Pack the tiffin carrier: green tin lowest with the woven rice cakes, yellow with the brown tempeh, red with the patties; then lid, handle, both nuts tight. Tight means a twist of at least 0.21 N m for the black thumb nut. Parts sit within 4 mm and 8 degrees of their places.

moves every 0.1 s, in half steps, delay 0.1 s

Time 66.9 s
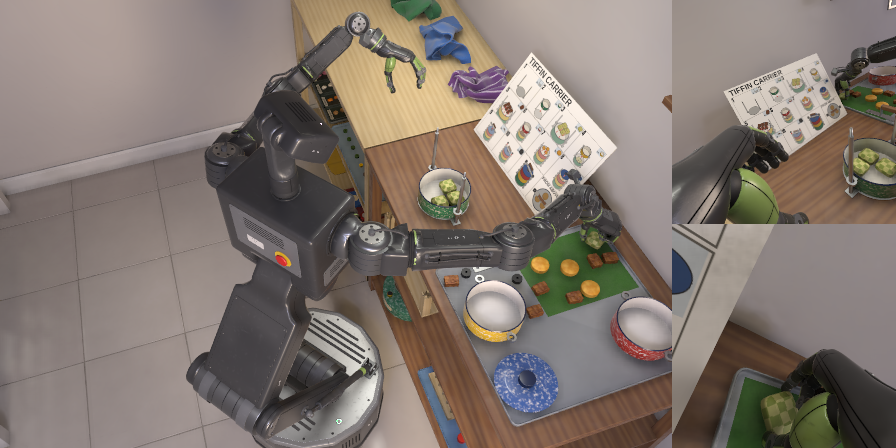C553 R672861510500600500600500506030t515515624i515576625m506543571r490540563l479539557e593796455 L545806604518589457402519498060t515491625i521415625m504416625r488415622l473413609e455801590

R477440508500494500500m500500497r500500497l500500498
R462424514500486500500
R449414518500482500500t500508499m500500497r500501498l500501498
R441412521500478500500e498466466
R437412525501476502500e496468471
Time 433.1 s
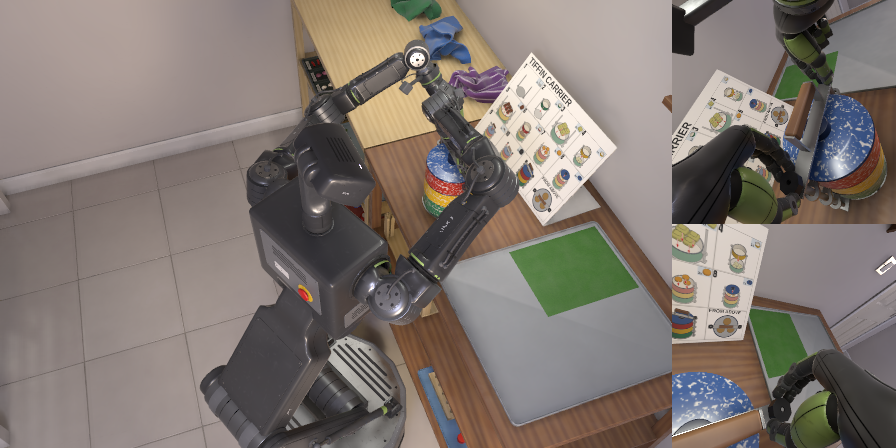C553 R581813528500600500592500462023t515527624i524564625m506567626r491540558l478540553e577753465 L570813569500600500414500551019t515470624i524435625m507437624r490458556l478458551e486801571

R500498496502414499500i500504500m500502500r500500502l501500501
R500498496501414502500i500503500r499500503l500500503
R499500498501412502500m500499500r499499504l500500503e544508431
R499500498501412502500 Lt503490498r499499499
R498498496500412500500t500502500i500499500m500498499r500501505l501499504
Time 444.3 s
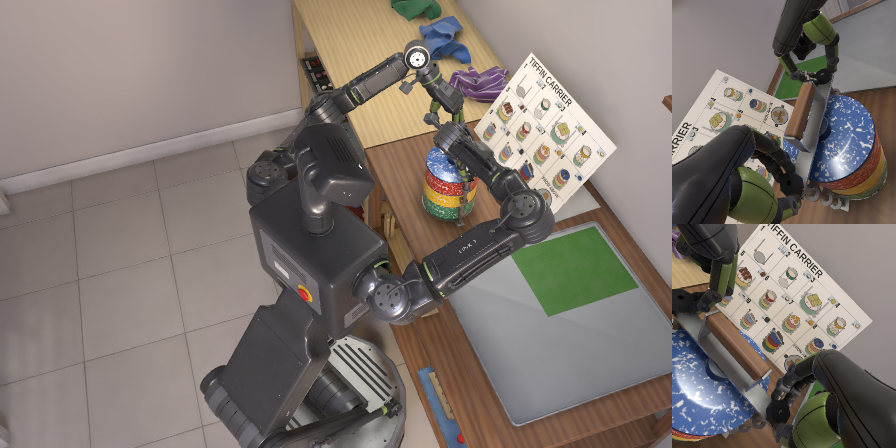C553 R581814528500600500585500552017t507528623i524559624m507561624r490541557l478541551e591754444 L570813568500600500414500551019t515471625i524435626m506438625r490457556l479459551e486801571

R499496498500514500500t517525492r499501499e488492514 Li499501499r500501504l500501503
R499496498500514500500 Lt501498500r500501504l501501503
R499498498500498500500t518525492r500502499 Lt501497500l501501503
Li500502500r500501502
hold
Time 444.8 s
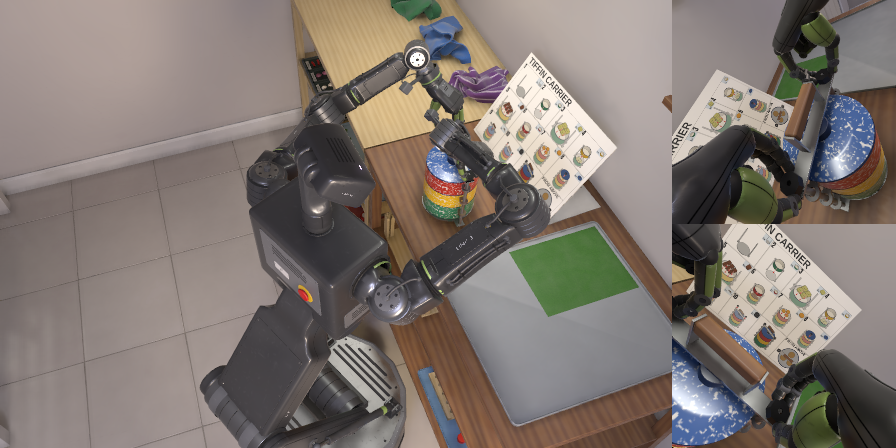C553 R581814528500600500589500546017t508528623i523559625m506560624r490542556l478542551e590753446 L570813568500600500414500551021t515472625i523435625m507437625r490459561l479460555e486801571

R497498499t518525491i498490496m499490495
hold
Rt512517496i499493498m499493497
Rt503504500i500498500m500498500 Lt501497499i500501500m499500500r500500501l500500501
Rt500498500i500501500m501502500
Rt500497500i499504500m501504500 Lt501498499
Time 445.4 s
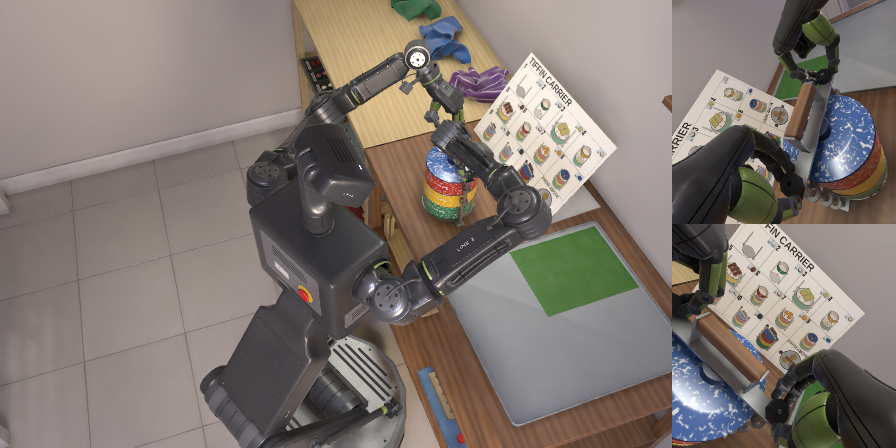C553 R581814528500600500588500547019t508527624i524560625m506561624r490543556l478542551e590753445 L570813568500600500414500551021t515472625i524435625m506437625r490459563l479461557e486801571

Rt502495500i500507500m500506500r500499501l500500501 Lt501496499i500502499
Rt505496500i500508500m500507500r500498504l500499504 Lt501494498i500503499m500502499r500500499l500500499
Rt505498501m500505501r500499503l500499503 Lt502491498i499504499m500503499r500499498l500499498
Rt504502501r500498506l501498505 Lt502489498i499505499m500504499r500500497
Rr500500504l500500503 Lt502489498i499506499m500504499l501499498
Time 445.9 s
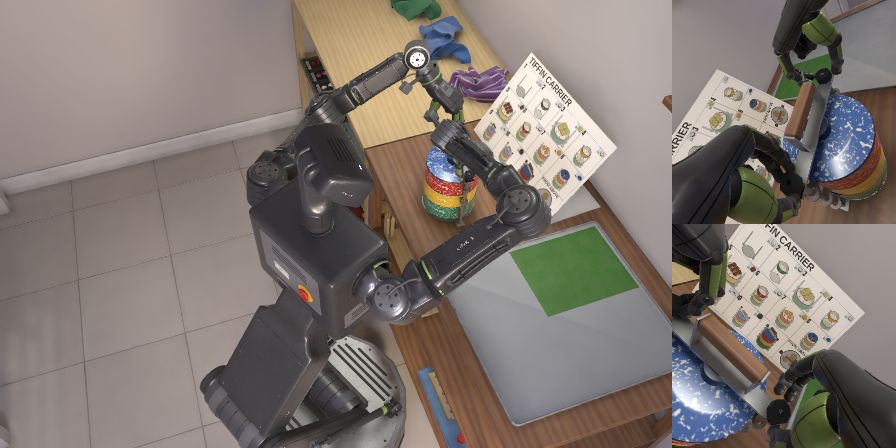C553 R580814528500600500588500547032t513522624i524569625m507569625r490541560l478540555e590753445 L570813569500600500414500551019t515471624i524435625m506438625r490459561l479460555e486801571

Rr500500504l500500503 Lr499500497l501499498
Rr500500502l500500502 Lt502492498i499505499m500503499l500499498
Rr500500502 Lt502494498i499503499m500501499r500499497l500500498
Lt501496499m500501500l500500499
R499498498500494500500r500500502l501500501 Lt501497499i500502499m501500500r500499501
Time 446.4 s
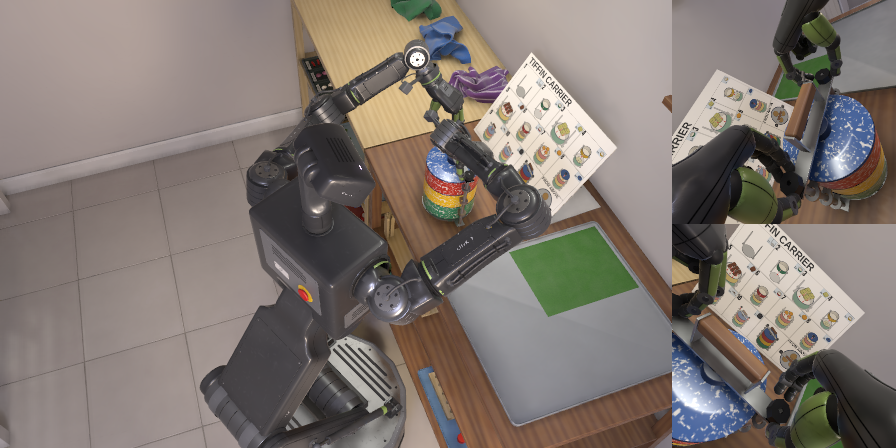C553 R580814528500600500588500547031t514524625i524569625m507569625r490541564l478540558e590753445 L570813569500600500414500551020t515471624i523435625m506438625r490459558l478459553e486801571

R500498500500480500500 Lt501496499i500503499m500501500r500500502l500500502
R502498499500468500500r500499501 Lt502494499i500504499m500502499
R501496497500458500500t501500499l500499501 Lt502493499l500500501
R501498497501448502500t500502499i500496500m500495500 Lt502491498i499505499m500503499r500499499l500500499
R501500497501432502500 Lt502492498r500499498l500499498
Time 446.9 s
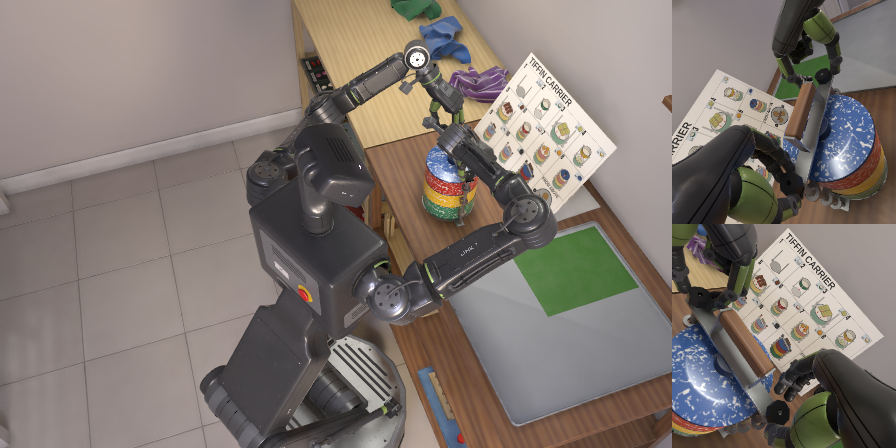C553 R580813528500600499569501572031t515523624i524569625m507568625r490540566l479539560e594757439 L570813569500600500414500551020t515471624i524435625m506437625r490458559l478459554e486801571

R501498497503430501500t500501500 Lt502493498m500502499
R501498497503458501500t500502500i500501500m499500500 Lt502494498i499503499
R499498498t500506499i499500500m500499499r500500499l501500499 Lt502494499m500501500l501501500
Rt500511498i499498500m500497499r500500497l501500497 Li500503499
Rt501512497i499496499m500496498 Lt502490498i500505499m500502499
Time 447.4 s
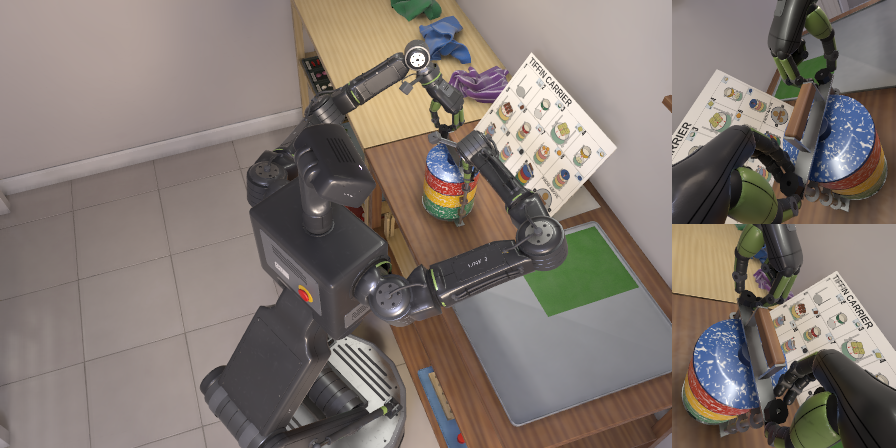C553 R581813528500600500542500591026t515524624i523566625m506564625r490540566l479539559e598762433 L570813568500600500414500551020t515471624i523435625m506438625r490457557l478459552e486801571

Rt501512498i500496499m500496499r500500497l501500497 Lt502491498r499500499l500499499
Rt501511498i500497499m500496499r500500497l501500497 Lt502492498i499504499m500502499
L499498498500502500500t501495499i499503499m500501500r500500499
Rr500500497l500500498 L499498498500504500500t500499500i500501500m500501500r501500500l500501501
Rr500500497l500500498 L499498498500496500500t500501500i500498500m500498500r501500501
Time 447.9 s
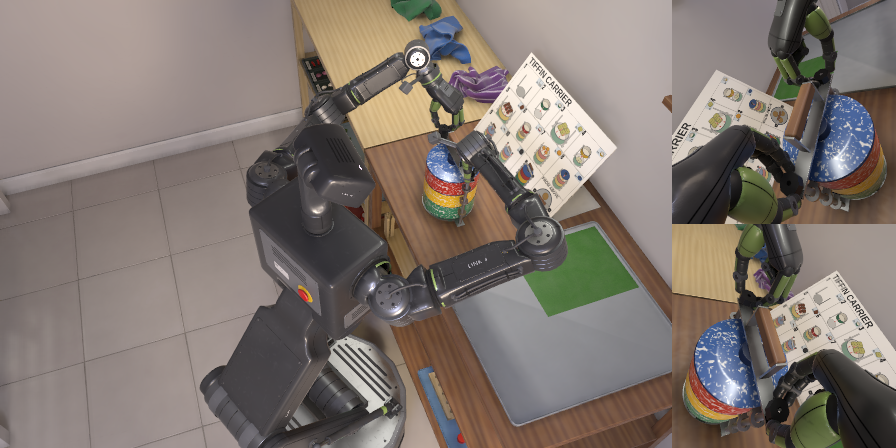C553 R581813528500600500542500591022t515526624i523563624m506562624r490540561l479539555e598762432 L570813568500600500415500552020t515472625i524435625m506438625r490458557l478458552e487801571

L497498499500460500500t500503500i500496500m500496500r500500501
Rt501511497r500501498l500501498 L497498499502426499500t500503500i500496500m500495500
L497498499502412499500i500498500m500497500
Rr500501498 L499498498499412498500
Rr499501499l500501499 L499498498499410498500m500498500r500500502l501500502
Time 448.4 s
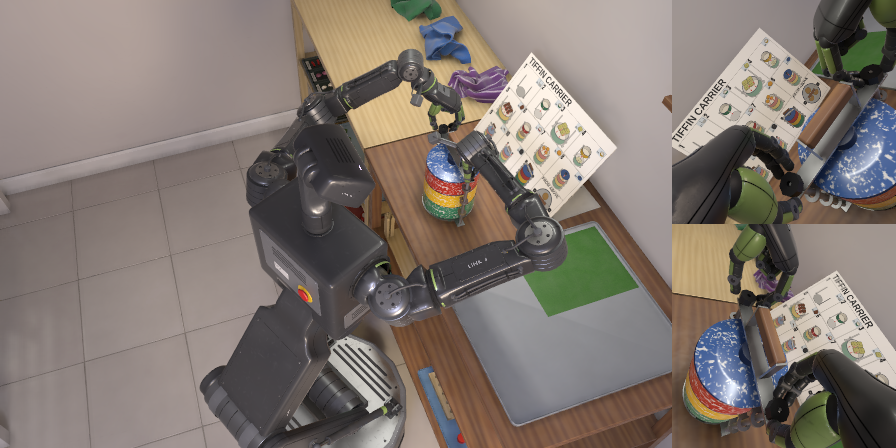C553 R581813528500600500542500591021t515526624i523563624m506562624r490541558l479540552e598762432 L570813569500600501400500502028t514475625i524431625m506433625r490458558l478459553e481803573

L499496498499410498500r500502503l501502503
Rr499501499l500501499 L499496498500410500500r500503504l501502503
L499498498500410500500t501497499i500502500m500502500r500502507l500501505
L499498498500410500500t501491498i500503499r500500505e550478479
Rr500502499l500501500 L499496498500436500500t502484496i499506498m500506498r500499500l500499500e535466485
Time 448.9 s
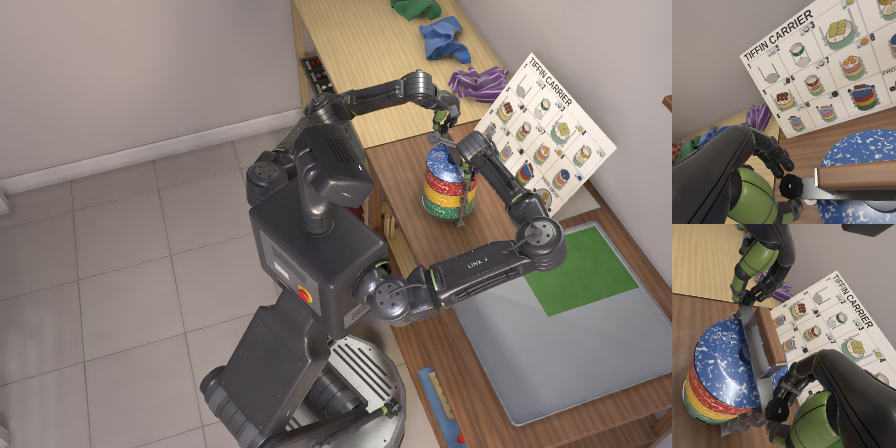C553 R581813528500600500542500591021t515526624i523563624m506562624r490542556l478541551e598762433 L570813568500600500432500427027t515475624i524432625m506432625r490461564l479461558e486801571

L499498498500510500500t503477493i499509497m500509496r500500497
L500498500500576500500i499508498r500500497l501499497e447502525
L496498500499606503500t502482494i499511498m500507498r500500497l501499498e449520522
L497498499501610502500r500500497l501499498
L499498498500612500500i498512497l500500498
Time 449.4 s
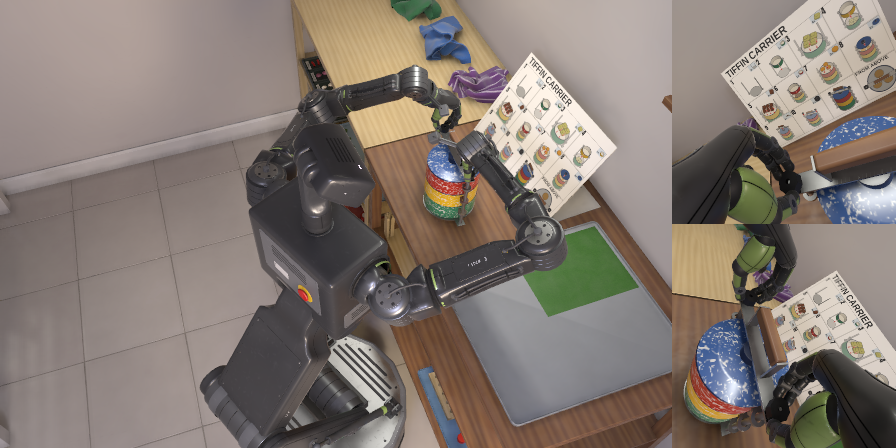C553 R581813528500600500543500590021t515527624i523564624m506563624r490543556l478542551e598762433 L570813569499600500409500458019t515468623i524433625m506435624r491460561l479460555e482799573

L498498496498610501500t501488497i499507498m500505499r500500499l500500499
L498500496498610501500t501497499i500501499m500501499r500500501l500500501
L498498496500584500500t501501500i500498500m500498500
L498498494500502500500t501501500i500497501
L496498495500428500500i500498500m500498500
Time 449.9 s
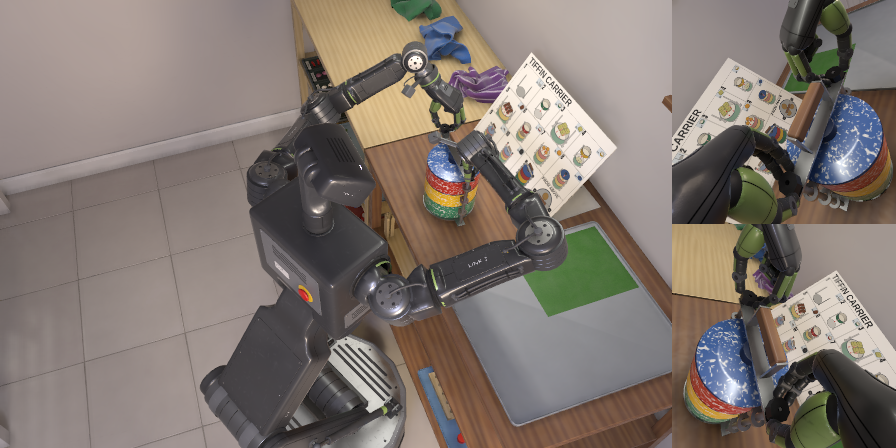C553 R581813528500600500543500590021t515527624i523563624m506562624r490543556l478542551e598762433 L570813569500600500408500540022t514471624i524433625m506434624r491460561l479459555e483800572

L495498498500394500500i501500500
L497498499499390498500i500501500
Ri500497500m500495498 L499498498501390497500
L501496497502390499500t501501501i499500500m500499501r499500505l500502504
L499496498500390500500t501494499i499504499m500501500r499500504l500501503
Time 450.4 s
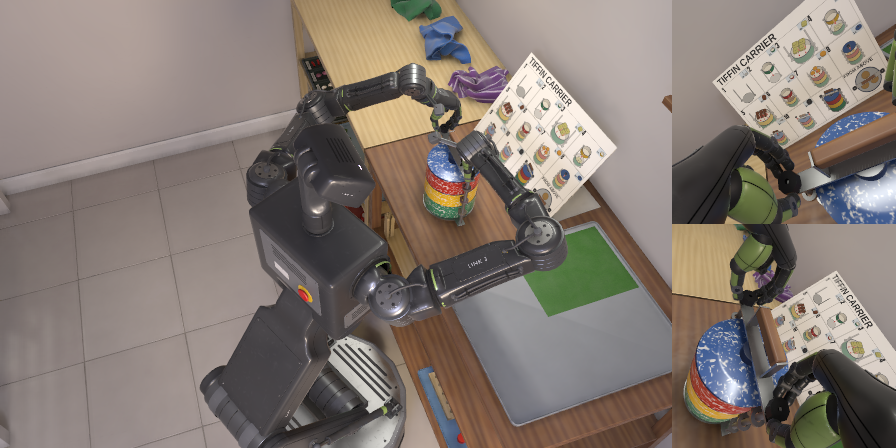C553 R581813528500600500543500590021t515527624i524563625m507563624r490543556l478542551e598762433 L570813568500600500420500440024t514471624i524432625m506432624r490460562l479460556e483799573

L499496498500416500500t502485496i499507498m500506499r500499500l500501500e544468481
L499498498500498500500t502479493i499511497m500509497r500500497e493472505
L498498501501572502500r500500497l501499497
L494498501500606500500t502481493i499511497m500509497r500500497
L496498500500612500500l501499498
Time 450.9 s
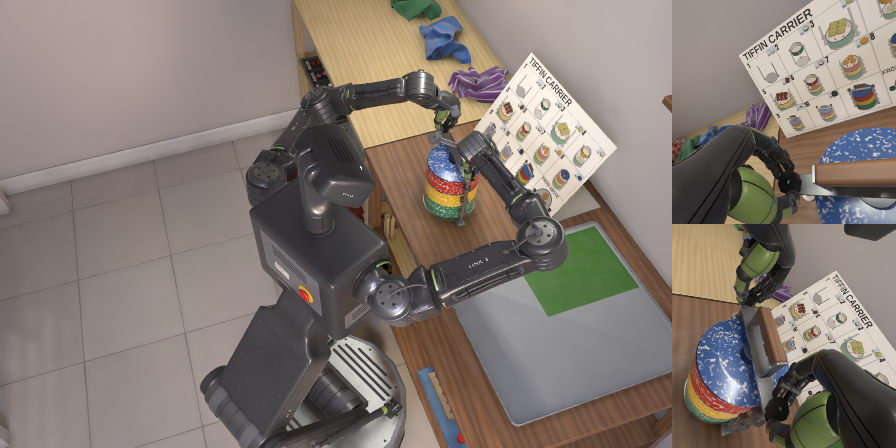C553 R581813528500600500543500590021t515527624i524563625m507563624r490543556l478542551e598762433 L570813568499600500414499449019t515468623i524433625m506434624r490460561l479460555e481796574

L497498499500612500500r500499497l500500498
L499498498500612500500t501488496i499507498m500506498r500500499l500500499
L498498496498612501500t501497500i500502500m500502500r500500501l500500501
L498498496497584499500t500502500i500498500m500499500
L498498494499502498500m500498500
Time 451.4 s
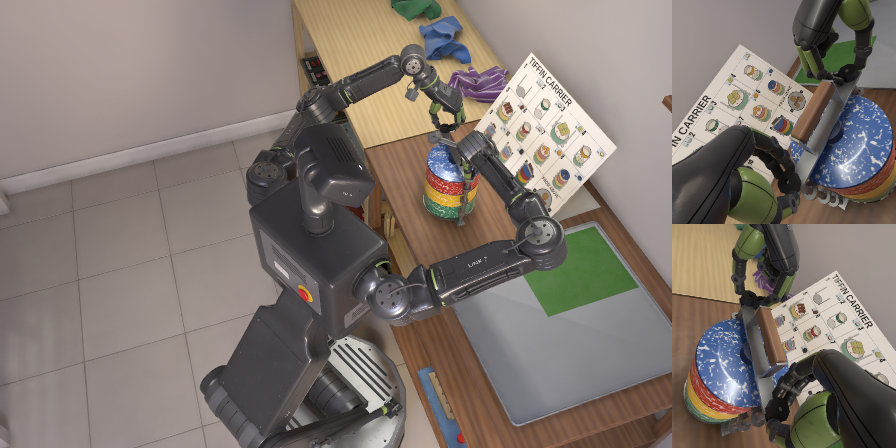C553 R581813528500600500543500590021t515527624i524563625m507562624r490543556l478542551e598762433 L570813569499600500407499536021t515469624i524433625m506433625r490460560l479460554e481798574

L498498494502426499500i500498500
L497496497502394499500i500501500
L497496499499390498500i500501500
L499496498499390498500
L501498497499390498500t500500501i499499501m500501501r500500505l500501505
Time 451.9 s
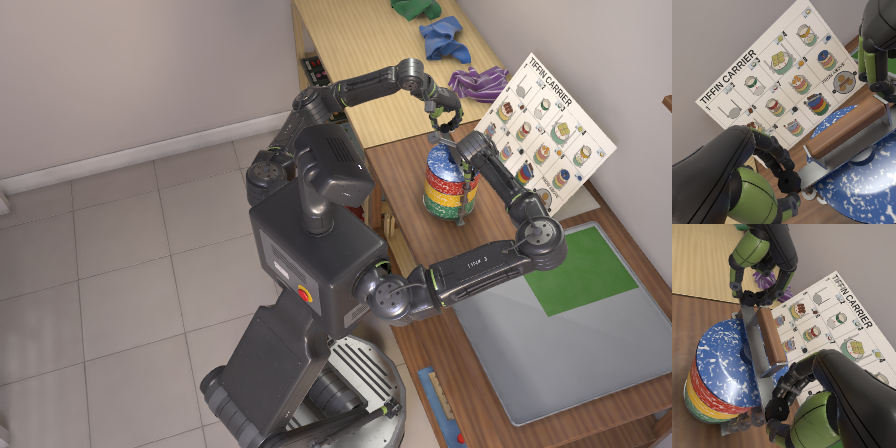C553 R581813528500600500543500590021t515527624i524563625m507563624r490543556l478542551e598762433 L569813568500600500406499466024t515470623i524432625m506431625r490459561l479460555e478797575

L499498498502390499500t501497500i499502500m500502500l500501504
L499496498502418499500t502488497i499507498m500506498r500500501l500500501e548472479
L499496498500498500500t503480493i499511497m500509496r500500497l501500497e495478504
Rt501510498i499496499e498496501 L498496501500572500500
L496496500498606501500t503480493i498511497m500508497r500500497l501499498e446526521
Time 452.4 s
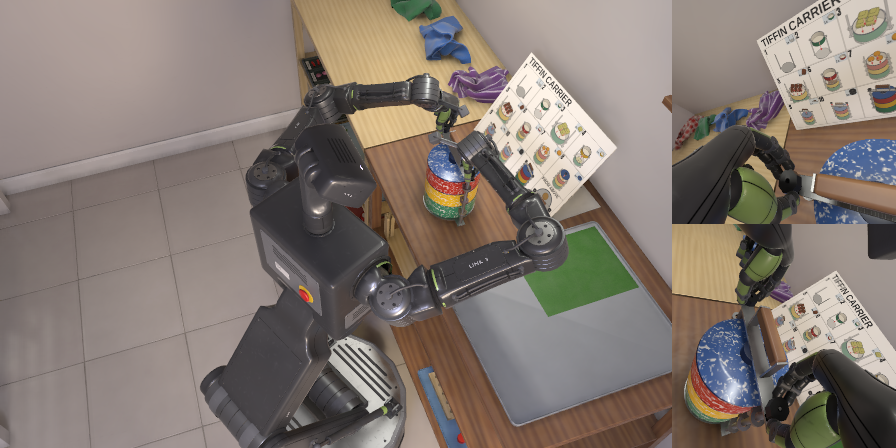C553 R581814528499600500543500590021t515527624i524563625m507563624r490543556l478542551e598762433 L570813568500600500433500426019t515468623i524433625m506434624r490460562l479461557e486792572

L497496499500610500500r500500497l500499498
L498498496500608500500t501482494i498512497l500500498
L498496496500606500500t501487496i499509498m500505499l500500499
L499496494498606501500t500496499i500503500m500502500r500500501l500500501
L499498494497592499500t501501500i500499500m500499500
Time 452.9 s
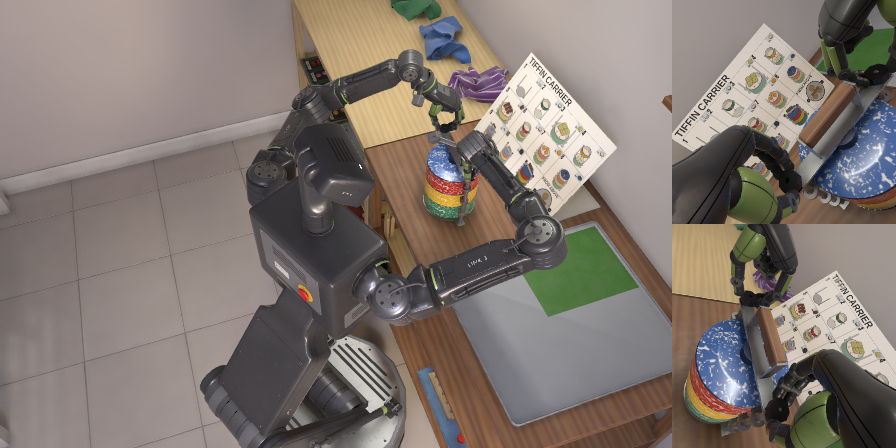C553 R581813528500600500543500590021t515527624i523563625m507562624r490543556l478542551e598761432 L570813569499600500403499525020t515468624i524432625m506434624r491460560l479460554e480797574

L499498494499520498500t501502500i500497500m500498500
L498498494500442500500
L497498497500402500500i500499500
L497496499500394500500i500502500
L499496498502392499500i500502500m500501499
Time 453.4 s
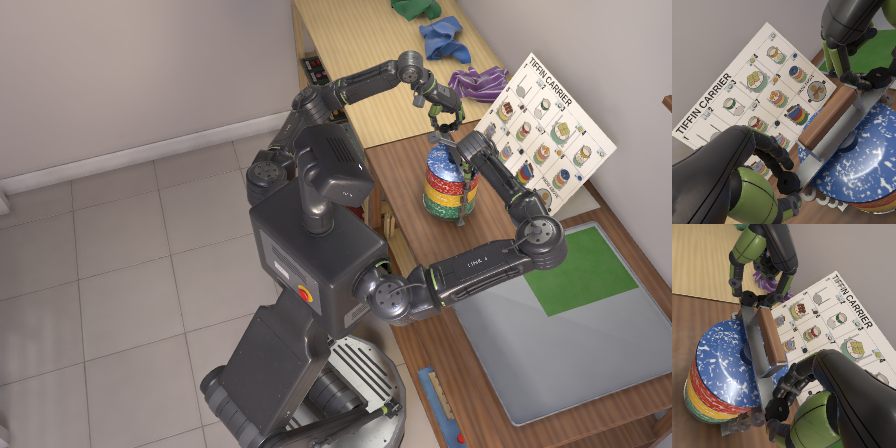C553 R581813528500600500543500590021t515527624i523563625m507563624r490543556l478542551e598761432 L570813568500600500400500493025t516471624i524430625m506431625r491460561l479460555e478797575

L501498497502392499500t499500501i500501500m500499501r500500505l500501505
L501498497499390498500t500497499i500502499m500501500l500501504
L499498498499394498500t501488497i499506499m500505499r499500502l500500501e563474475
L499496498502462499500t502480493i499510497m500509497r500500497l501500497
L497496499503550501500t502480493m500508497r500500497l501499497
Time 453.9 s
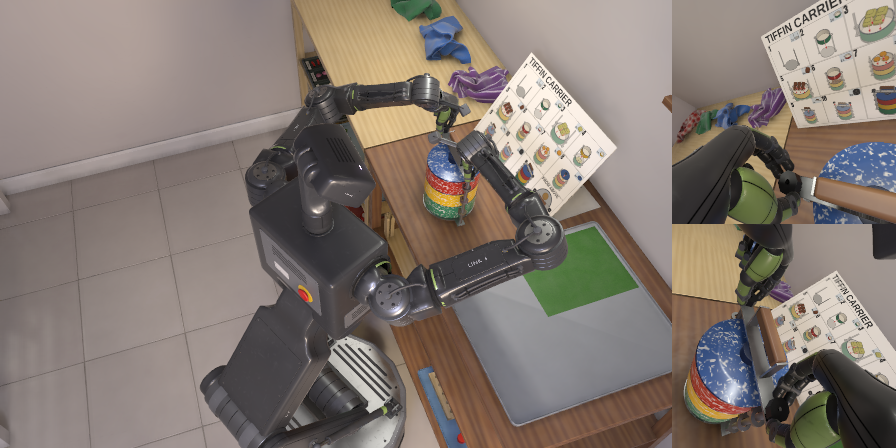C553 R581813528500600500543500590021t515527624i523563625m507563624r490543556l478542551e598761433 L570813568501600500446500416021t514469624i524433625m506434624r490460564l478460558e487792571

L496498500499598503500t503482494i499510497r500500497l501499498
L496496500499608503500t502487496i499509498m500505498r500500497l500499498
L497496499500610500500t502485496i498510498m500507498l500500498
L498498496499608498500t502483494i498512497m500508497r500500497l500500498
L498498496500606500500t502482494r500499497l500499498
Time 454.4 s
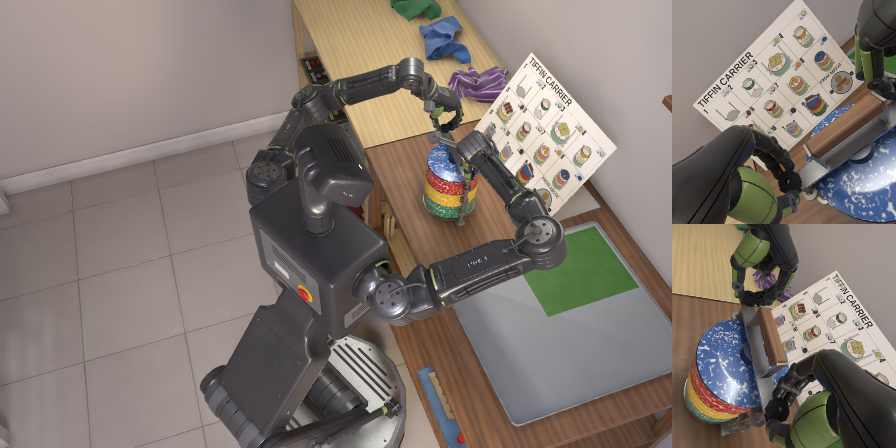C553 R581813528500600500543500590021t515527624i523563625m507562624r490543556l478542551e598761432 L570813569499600500401499489019t515467624i524432625m506434624r490460560l479460554e477796575

L498498496498606501500l500499498
L498498494497578499500l500499498
L498496494499538498500r499499499
hold
hold
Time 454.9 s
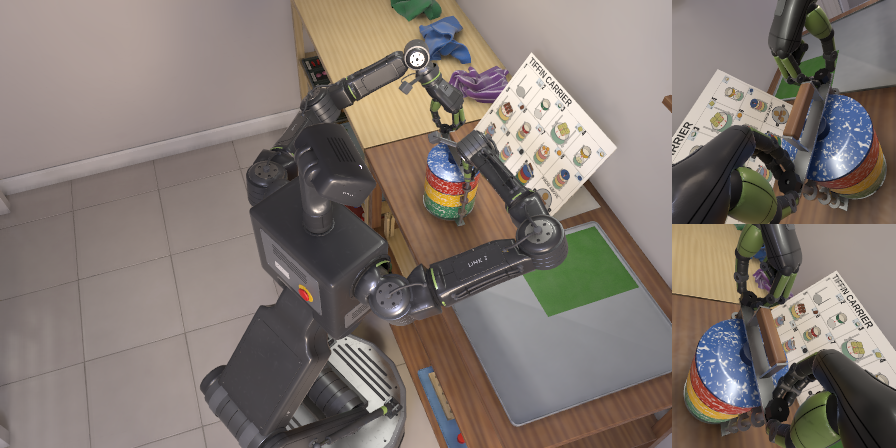C553 R581813528500600500543500590021t515527624i523563625m507562624r490543556l478542551e598761432 L570813569501600500414500551019t514468624i524433625m506434624r490459557l478458551e483797573

L498498496500500500500t504483494i499510497r500498499
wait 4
L498498494501502502500t502490497i499505499m500504499
L498498494501500502500t500499500i500501500m500501500
L498498494500468500500t500502500i500498500m500498500
L498498494500430500500t500502500i500497500m500497500
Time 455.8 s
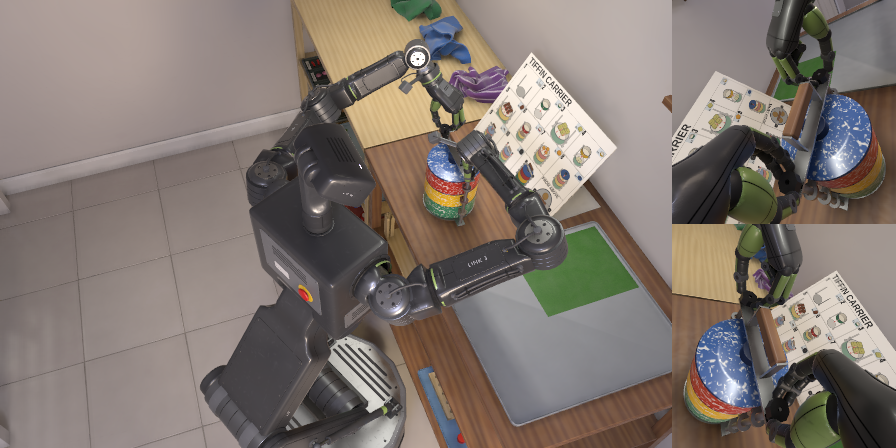C553 R581813528500600500543500590021t515527624i523563625m507562624r490543556l478542551e598761432 L570813569500600500415500552020t514469624i524433625m506434624r490457556l478458551e484797573

L496500495500412500500
L498498496499410498500i500501500
L499498498499410498500
L499496498500410500500
L499496498500410500500
